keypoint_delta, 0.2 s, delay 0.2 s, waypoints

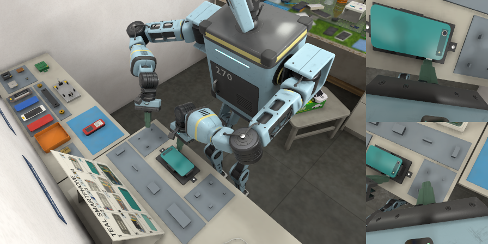R -199 893 777, -8 86 -50, -99 0 17, 0. L -55 958 690, -17 98 -13, -67 -1 74, 0. Base. Camera 1845, -3 75 66, 100 4 0

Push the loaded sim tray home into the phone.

R500500500 L488501489496500502502500496 B500500500
